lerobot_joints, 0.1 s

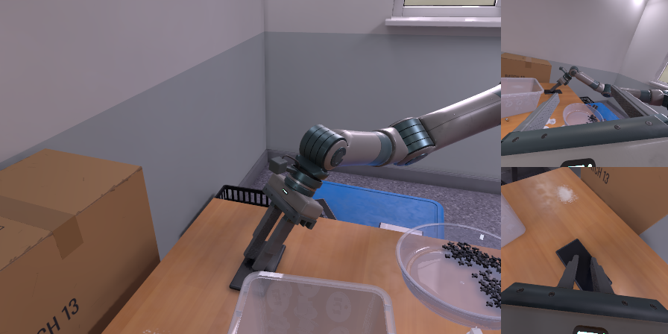R joints 72 12 -38 50 31 -77 -162, 944 -219 26, 58 1 -82, 2 -100 0, 30. L joints 50 35 0 96 -66 84 -10, 628 235 292, 18 -98 -7, -89 -20 40, 128. Torso joints 458. Camera 1175 311 545, -35 -81 -47, -91 41 -4
{"right_j1.pos": 71.7, "right_j2.pos": 12.4, "right_j3.pos": -37.5, "right_j4.pos": 50.1, "right_j5.pos": 31.4, "right_j6.pos": -76.7, "right_j7.pos": -162.1, "right_grip.pos": 24, "left_j1.pos": 50.1, "left_j2.pos": 35.2, "left_j3.pos": 0.1, "left_j4.pos": 95.6, "left_j5.pos": -65.9, "left_j6.pos": 84.1, "left_j7.pos": -10.4, "left_grip.pos": 100, "t1.pos": 457.8}

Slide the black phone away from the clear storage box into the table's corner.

{"right_j1.pos": 71.1, "right_j2.pos": 14.4, "right_j3.pos": -37.1, "right_j4.pos": 50.6, "right_j5.pos": 31.3, "right_j6.pos": -76.7, "right_j7.pos": -161.7, "right_grip.pos": 23, "left_j1.pos": 50.1, "left_j2.pos": 35.2, "left_j3.pos": 0.0, "left_j4.pos": 95.5, "left_j5.pos": -66.0, "left_j6.pos": 84.1, "left_j7.pos": -10.4, "left_grip.pos": 100, "t1.pos": 457.5}
